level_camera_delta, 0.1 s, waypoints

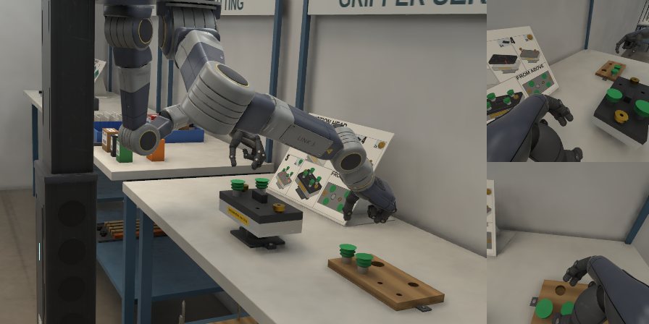R 282 367 1233, -13 85 51, 97 0 24, 52, tips 15 13 124, 24 80 125, 6 80 125, -10 41 66, -22 39 59. L 25 365 1688, -9 80 -60, -99 0 15, 44, tips 15 -18 124, 23 -76 125, 6 -76 125, -10 -40 66, -22 -39 60. Base. Camera 514, 1 21 98, 100 -6 0

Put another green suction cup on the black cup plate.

R510530480500506500501t500500500m500500500r500501500l500500500 L500500501500501500501t500500500i501500499m500498500r500500500l500500500 B500500500
